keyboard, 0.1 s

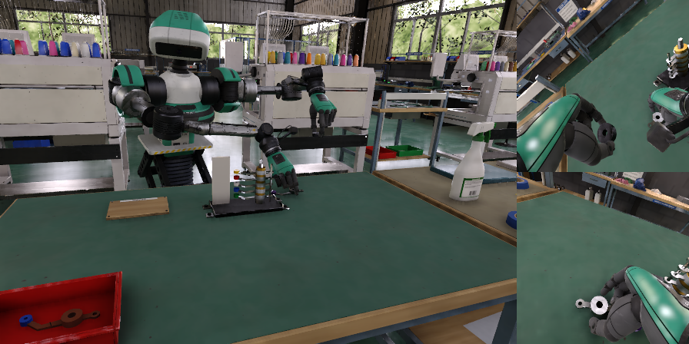R 135 412 1078, 34 93 10, 26 1 -97, 26, tips 15 18 124, 15 75 125, 6 44 74, -10 40 66, -21 39 60. L 216 225 1147, -1 100 0, -33 -1 94, 15, tips 15 -26 124, 15 -67 125, 7 -45 63, -10 -43 56, -22 -42 51. Base. Camera 428, 1 31 95, 100 -3 0

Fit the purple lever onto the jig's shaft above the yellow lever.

R> x3 thumb 0 3 0 index 0 -3 0 L> x15
